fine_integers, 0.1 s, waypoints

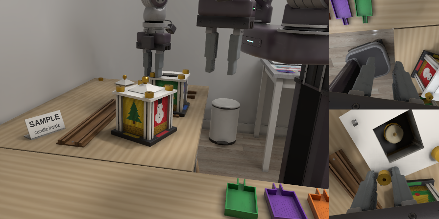R 421 -12 132, 0 0 -100, -86 52 0, 28. L 303 346 217, 0 0 -100, 87 -50 0, 32. Base. Camera 452 899 314, -7 -95 -32, -100 7 3
42143,-1197,13191,15429,-27305,42,2767,30279,34617,21746,27175,15693,36,3182,0,0,0

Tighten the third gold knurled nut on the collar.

42144,-1177,13161,24381,-19706,60,2767,30267,34600,21758,27224,15639,166,3182,13,21,1
